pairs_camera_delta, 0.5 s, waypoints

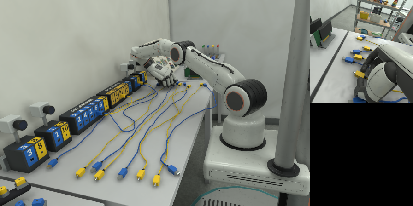R 88 -109 1462, 27 73 63, 86 12 -50, 7, tips 24 46 155, 25 88 157, 9 62 106, -14 57 94, -30 55 84. Base. Camera 429, -8 -93 -36

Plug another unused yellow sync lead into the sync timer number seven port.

position x=+0 y=+0 z=+0 rotation rx=-0.1 ry=+0.1 rz=-0.2 grip=-7 thumb thumb_x=+0 thumb_y=+4 thumb_z=+0 index index_x=+0 index_y=-7 index_z=+0 middle middle_x=+0 middle_y=+0 middle_z=+0 ring ring_x=+0 ring_y=+0 ring_z=-1 little little_x=+0 little_y=+0 little_z=+0 | base forward=+0 left=+0 turn_left=+0.0
